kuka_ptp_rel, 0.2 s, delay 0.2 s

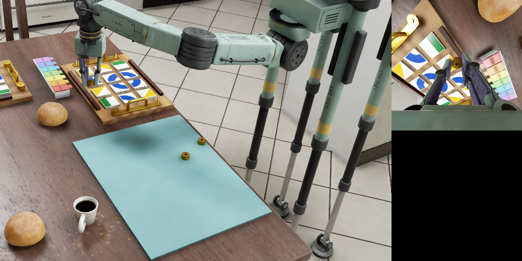R joints -8 103 93 80 76 90 -123, 723 -313 85, 0 1 -100, 78 -63 -1, 22. Torso joints 574. Base. Camera 1369 1023 986, -51 -63 -59, -82 57 11

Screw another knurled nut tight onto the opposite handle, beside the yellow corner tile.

PTP_REL {A1 6.97, A2 -0.26, A3 1.46, A4 -6.64, A5 -0.51, A6 0.43, A7 -8.66}
GRIP(17.4)
